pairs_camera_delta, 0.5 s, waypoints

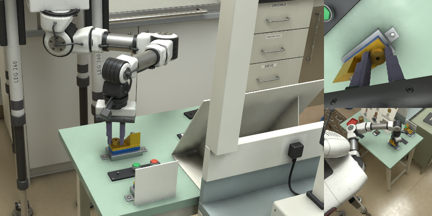R -136 94 1587, -5 88 48, -100 -5 0, 24. Camera 908, 5 -87 -48

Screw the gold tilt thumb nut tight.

position x=-1 y=+1 z=+1 rotation rx=+0.0 ry=+10.3 rz=+6.0 grip=+15
